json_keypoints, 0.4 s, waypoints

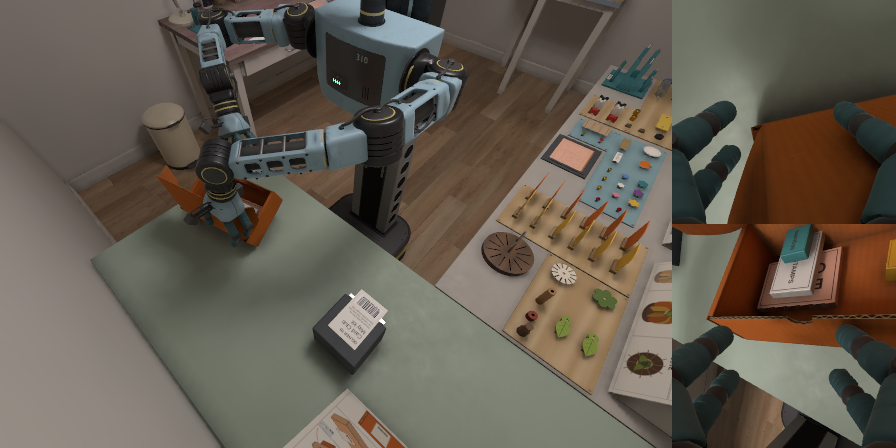R 444 -102 143, 25 56 -79, 22 -83 -52, 70, tips 19 -43 131, 19 43 131, -19 43 131, -19 -43 131. L 603 25 127, 10 -15 -98, 5 -99 16, 66, tips 19 42 131, 19 -41 131, -19 -41 131, -19 40 131. Base. Camera 757 514 752, -44 -39 -81, -67 74 0
{"right": {"points": [414.7, -168.7, 238.3, 434.3, -64.4, 166.5, 454.0, -138.8, 120.1], "thumb": [18.6, -42.6, 131.1], "index": [18.6, 43.4, 131.2], "middle": [-18.6, 42.9, 131.4], "ring": [-18.6, -42.7, 131.2]}, "left": {"points": [590.3, 43.8, 245.3, 604.9, -17.0, 134.2, 600.7, 67.9, 120.6], "thumb": [18.6, 41.7, 131.0], "index": [18.6, -40.7, 130.8], "middle": [-18.6, -41.3, 130.9], "ring": [-18.6, 39.6, 131.4]}, "base": [0.0, 0.0, 0.000]}

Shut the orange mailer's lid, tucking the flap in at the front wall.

{"right": {"points": [406.6, -181.5, 262.7, 428.7, -87.2, 184.7, 443.2, -141.7, 150.7], "thumb": [18.6, -29.7, 131.2], "index": [18.6, 31.0, 131.2], "middle": [-18.6, 31.3, 131.4], "ring": [-18.6, -30.1, 131.2]}, "left": {"points": [590.7, 44.4, 243.2, 605.9, -17.1, 132.4, 601.4, 68.8, 118.4], "thumb": [18.6, 42.3, 130.9], "index": [18.6, -41.1, 130.8], "middle": [-18.6, -41.7, 130.9], "ring": [-18.6, 41.3, 131.2]}, "base": [0.0, -0.3, -0.001]}
